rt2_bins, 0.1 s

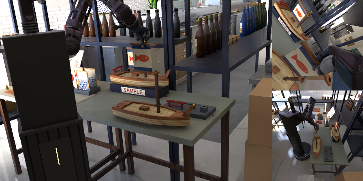R -37 -511 403, -17 -18 -97, 58 -81 5, 0, tips 13 30 104, 20 44 105, 5 42 105, -9 36 47, -18 35 43. Base. Camera -1334 80 629, 88 -36 -30, -40 -91 -8

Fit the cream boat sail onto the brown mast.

0 128 128 128 128 128 128 255 128 128 128 128 128 128 128 128 128 128 128 128 128 128 128 128 128 128
